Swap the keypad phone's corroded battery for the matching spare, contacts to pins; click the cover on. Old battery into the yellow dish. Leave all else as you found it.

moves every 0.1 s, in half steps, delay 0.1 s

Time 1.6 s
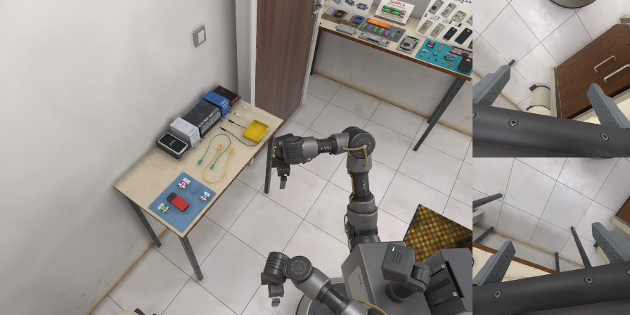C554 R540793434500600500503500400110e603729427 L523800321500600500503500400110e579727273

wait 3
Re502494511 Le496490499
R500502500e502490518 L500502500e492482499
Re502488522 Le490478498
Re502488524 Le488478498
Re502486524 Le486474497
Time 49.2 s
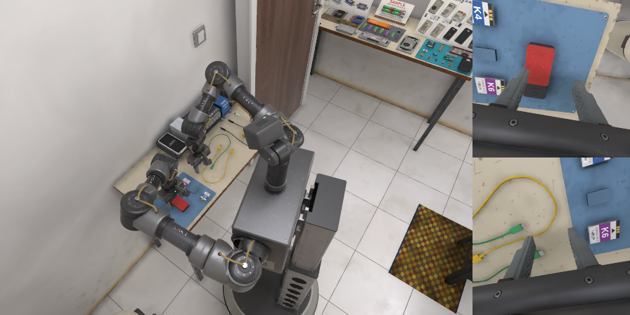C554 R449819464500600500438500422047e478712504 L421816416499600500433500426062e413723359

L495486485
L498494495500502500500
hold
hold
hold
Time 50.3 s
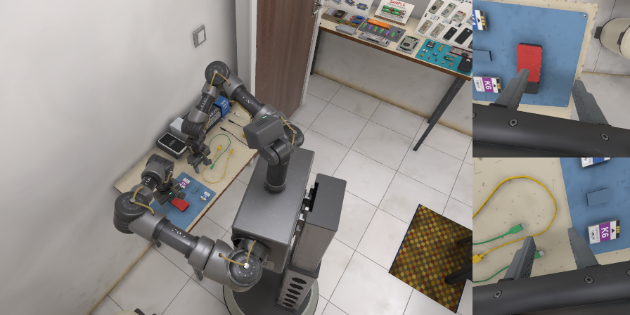C554 R449819464500600500438500422047e478712504 L420813414500600500430500428062e413721357

done
